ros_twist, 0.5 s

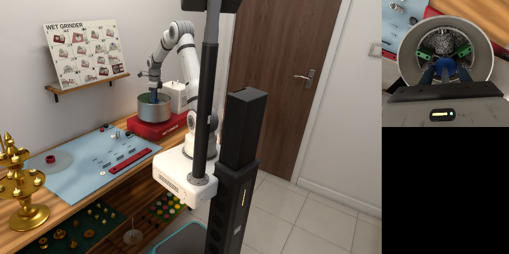R 577 -134 987, 0 0 -100, 66 -75 0, 55. Base. Camera -656 809 1611, 62 -64 -46, -69 -72 6

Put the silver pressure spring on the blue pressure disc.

twist: {linear: {x: -0.001, y: 0.001, z: 0.013}, angular: {x: 0.00, y: 0.00, z: 0.00}}
gripper: {position: 0.070}
cmd_vel: {linear: {x: 0.000, y: 0.000}, angular: {z: 0.000}}
